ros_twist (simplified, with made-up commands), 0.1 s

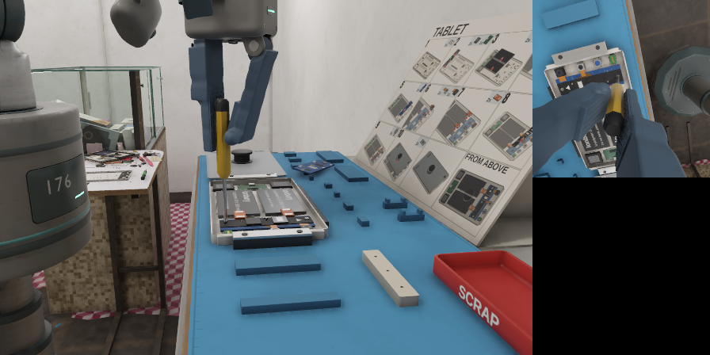R 524 -205 122, 1 0 -100, -98 18 -1, 12. Base. Camera 675 -641 203, -21 94 -26, 98 22 0

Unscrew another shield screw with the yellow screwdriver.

twist: {linear: {x: 0.000, y: -0.014, z: -0.001}, angular: {x: 0.00, y: 0.02, z: 2.17}}
gripper: {position: 0.003}
cmd_vel: {linear: {x: 0.000, y: 0.000}, angular: {z: 0.00}}
